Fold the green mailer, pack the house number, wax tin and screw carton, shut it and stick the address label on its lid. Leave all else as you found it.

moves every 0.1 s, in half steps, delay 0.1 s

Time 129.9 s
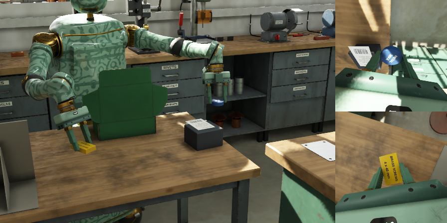C519 R426635556531591474435500424043e368599629 L551628652504597474599500515054e516581731

B477535430
B479532435
B482528444
B484523453
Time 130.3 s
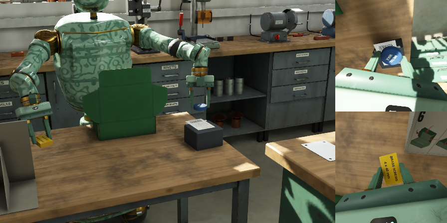C519 R388635571525591467420500439043e348599655 L531628639498597474600500493054e513581723

B487518464
B492511476
B497505489
hold
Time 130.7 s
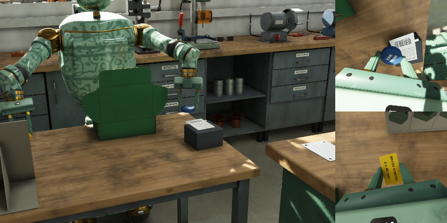C519 R370634582521591465414500449043e339599670 L520628633495597474598500482054e512581719

hold
hold
hold
hold
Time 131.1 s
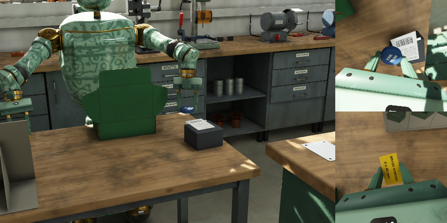C519 R369635582521591465414500449043e339599671 L519628633495597475598500481054e512581718

hold
hold
R508488518500490500500 L499498536500508500500
R518478536500480500500 L499498571500516500500
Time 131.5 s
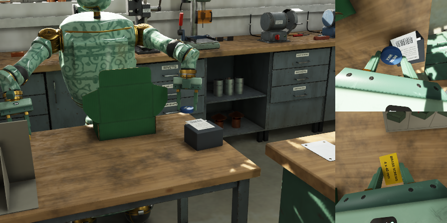C519 R369635582521591465414500449043e339599670 L519628633495597475598500482054e512581718

R526474548500474500500 L502498591500522500500
R533484560500464500500 L500498607501526502500
R538494570500456500500 L498500617501528502500
R543496577500454500500 L499500623503528503500
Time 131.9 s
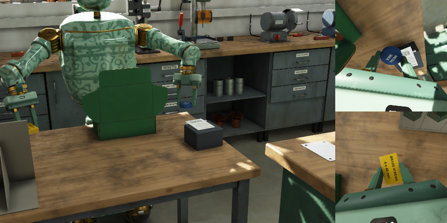C519 R375631592527591469426500433043e334602673 L519628651492596475594499467054e530588736

R545496581502454499500 L498500626503530503500
R545496581502452499500 L498500626503530501500
R544498579502452499500 L491500620503532501500
R544496579500452500500 L467500592503534501500
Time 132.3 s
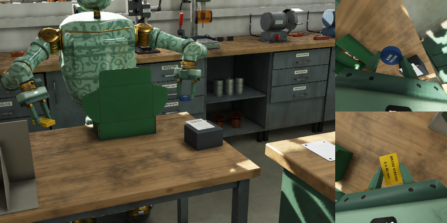C519 R385631608536591480452499412043e329606677 L519628677487596477585499448054e542590760

R544498579500452500500 L436502553503536501500
R544498579502452499500 L411504503503536501500
R543500577503452501500 L396506464503532501500
R544498579501452502500 L390506446500530500500
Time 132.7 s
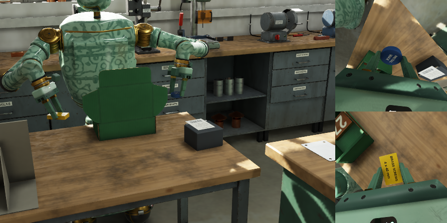C519 R394630625540591493485499401043e327608679 L507629689481597482569500428054e544590765

R544496579500452500500e514510498 L391504444498530501500
R544496579502452499500e519510498 L390502446498528501500
R541498571502458499500e520506495 L390502446500528500500
R524498544500474500500 L389504445498528501500
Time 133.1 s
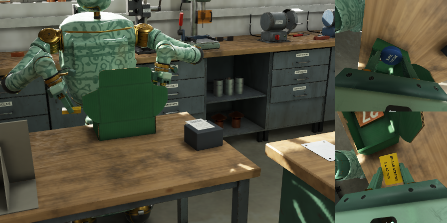C519 R404630642540591508520500402043e330609678 L483630677478597487551501414054e534594744

L398514449498526501500
L424542462498520501500
L453572478498514501500
L479590492
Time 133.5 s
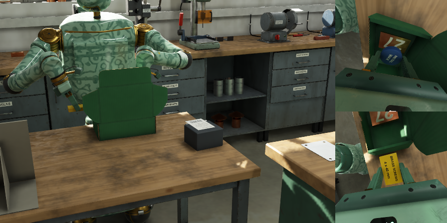C519 R407630647539591512531500405043e331609678 L462635667476597492534501406054e519597728

L495588498
R499498503 L503570501
L503546501497500499512
L501522502
